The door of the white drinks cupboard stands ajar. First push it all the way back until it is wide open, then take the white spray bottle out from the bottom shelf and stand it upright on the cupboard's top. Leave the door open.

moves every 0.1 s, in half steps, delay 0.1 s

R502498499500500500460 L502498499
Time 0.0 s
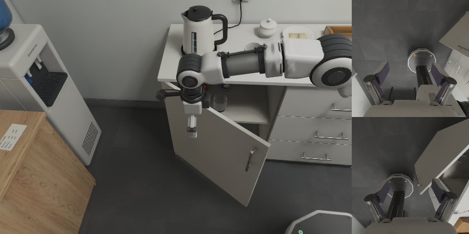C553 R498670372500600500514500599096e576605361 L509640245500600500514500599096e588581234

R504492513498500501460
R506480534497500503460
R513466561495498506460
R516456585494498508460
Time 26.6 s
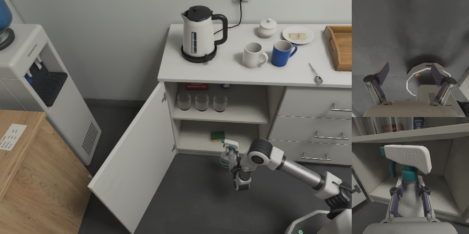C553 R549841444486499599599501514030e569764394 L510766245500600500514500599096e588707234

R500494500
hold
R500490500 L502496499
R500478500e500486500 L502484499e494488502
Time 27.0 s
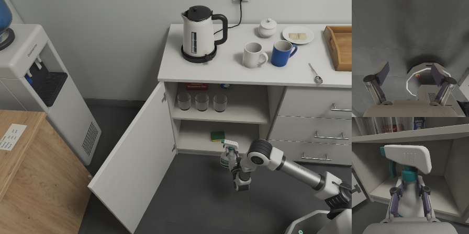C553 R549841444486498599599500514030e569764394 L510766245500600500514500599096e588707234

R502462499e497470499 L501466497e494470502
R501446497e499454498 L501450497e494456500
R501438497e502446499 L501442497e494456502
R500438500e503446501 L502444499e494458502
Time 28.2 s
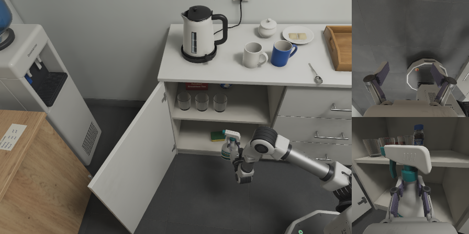C553 R548816444486498599599500514030e570740394 L510742245500600500514500599096e588684234

L502498499
R502492499
hold
hold
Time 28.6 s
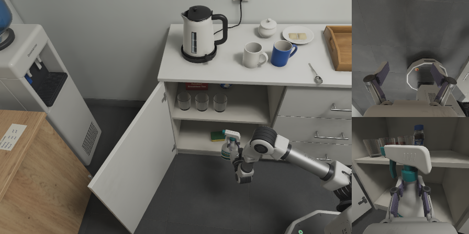C553 R548816444486498599599500514030e569739394 L510741246500600500514500599096e588682234

R499472498
R497446499
R494414500503502501500
R492396500503504501500
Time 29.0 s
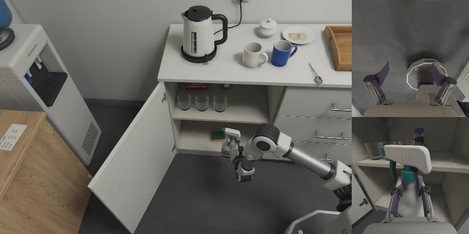C553 R548810444486499599599500514030e571735395 L510741246500600500514500599096e588682234

R492382500
R492378500
R492376500503502501500
R490376501503504501500
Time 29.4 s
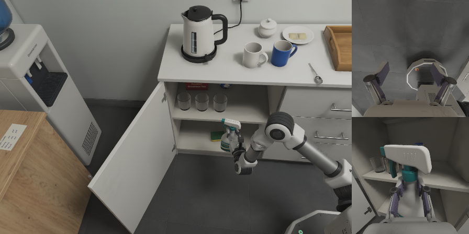C553 R547791444488499599599500512030e580718395 L510741246500600500514500599096e588682234

R492374500
R492374500503502503500
R492374500503502503500
R491376499503504501500
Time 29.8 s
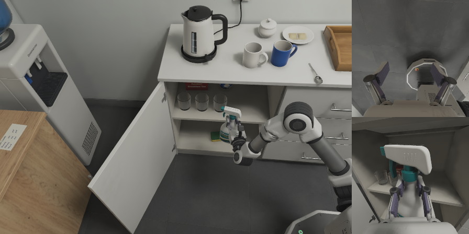C553 R544765444491499600600500509030e593702394 L510741246500600500514500599096e588682234

R489374499
R491376499503502501500
R492374500503502503500
R492376500503502503500
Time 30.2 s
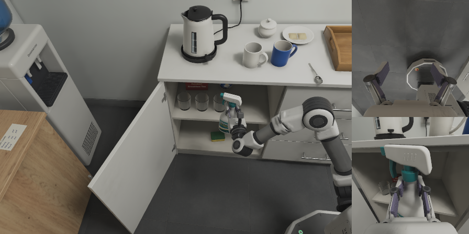C553 R542741445493499600600499507030e605691389 L510741246500600500514500599096e588682234

R492376500503502501500
R491374499503502501500
R493374498503502501500
R493376498503502503500
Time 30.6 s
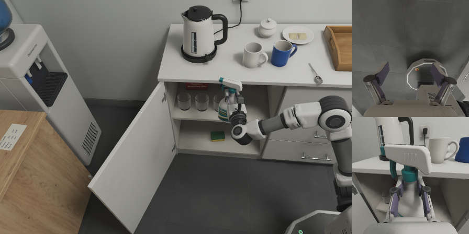C553 R541720445495499600600499505030e613684383 L510741246500600500514500599096e588682234

R491376499503502503500
R491376499503502501500
R491374499503502501500
R493374498504502501500
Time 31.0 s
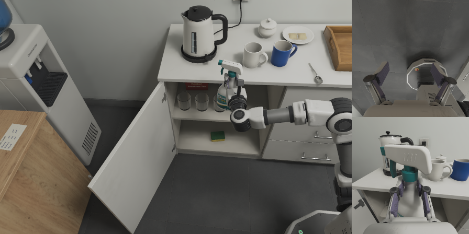C553 R538694445497499600600500503030e617681378 L510741246500600500514500599096e588682234

R494376500504502501500
R494378506504502501500
R499390532503502501500
R504408560503502503500
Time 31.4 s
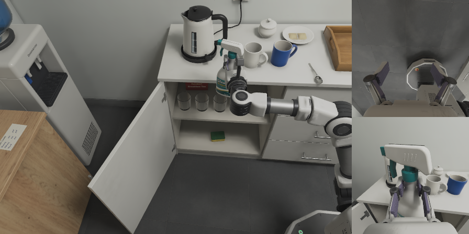C553 R537673446499499600600499501030e614681374 L510741246500600500514500599096e588682234

R511442589505504503500
R517470606504504501500
R519490614
R520496609503502501500
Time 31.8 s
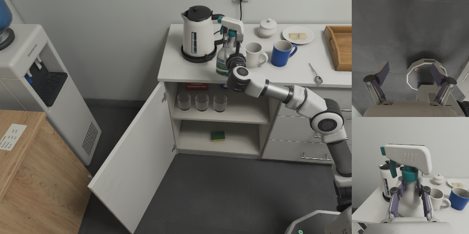C553 R538660465502498600600500498030e608686382 L509741246500600500514500599096e588682234

R517504589503502501500
R514512565
R509524535
R504534513
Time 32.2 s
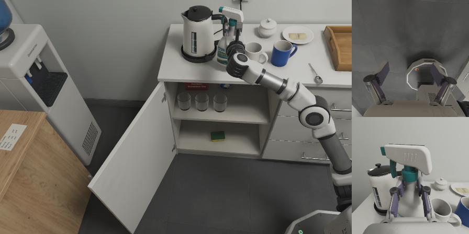C553 R541662481503497600600500497030e604693393 L510741246500600500514500599096e588682234

R503536501
R504528499
R503518497
R503514497
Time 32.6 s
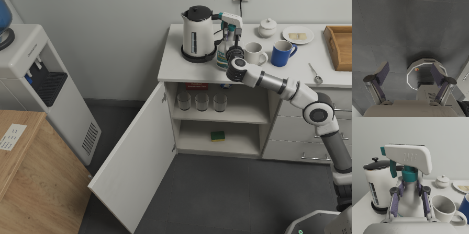C553 R541670483503497600600500497030e608693395 L510741246500600500514500599096e588682234

R503512497
R503508497
R503502497
hold
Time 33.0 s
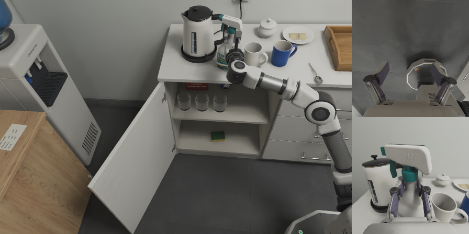C553 R541672483503496600600501497030e609692396 L510741246500600500514500599096e588682234

hold
R501496497500500500500
hold
R501496497
hold
R503494497
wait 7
R503496497500500500510
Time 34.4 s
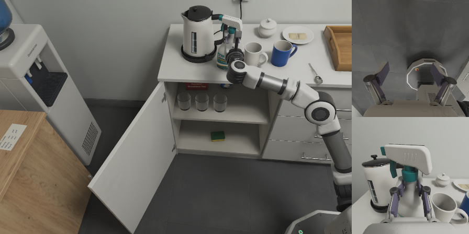C553 R541672483503497600600501497030e609692396 L510741246500600500514500599096e588682234

hold
hold
hold
R501500497
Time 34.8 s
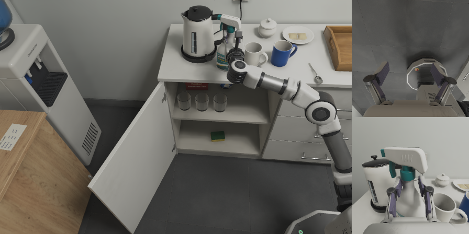C553 R542672483503497600600501497040e609692396 L510741245500600500514500599096e588682234

R500502481
R501504462
R499504435
R499500418498502501540
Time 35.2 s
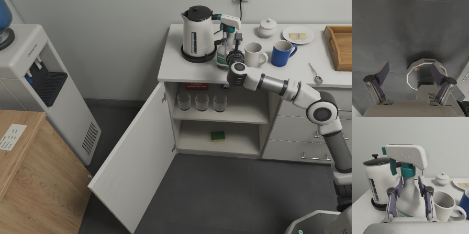C553 R541673481503497600600501497040e611691395 L510741246500600500514500599096e588682234

R499498404497502499540
R499498398499500498540
R499500404500500500537
R499498416
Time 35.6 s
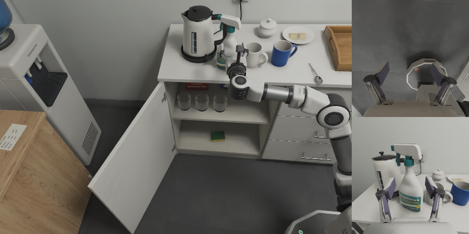C553 R541673465503497600600500497072e614684385 L510741245500600500514500599096e588682234

R499498437
R501498458
R502500479
hold
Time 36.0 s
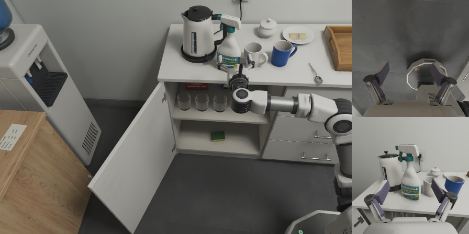C553 R540674449503496600600500497096e615681377 L510741245500600500514500599096e588682234

R501498497
hold
hold
hold
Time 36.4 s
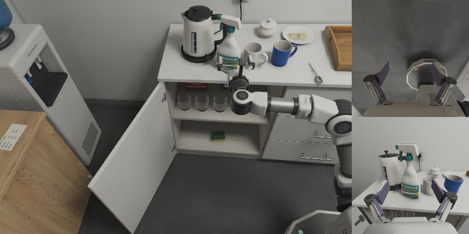C553 R540674448503497600600500497096e615681376 L510741245500600500514500599096e588682234

hold
hold
hold
hold
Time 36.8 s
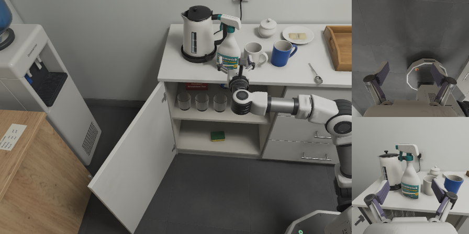C553 R540674448503497600600500497096e615681376 L510741245500600500514500599096e588682234

done
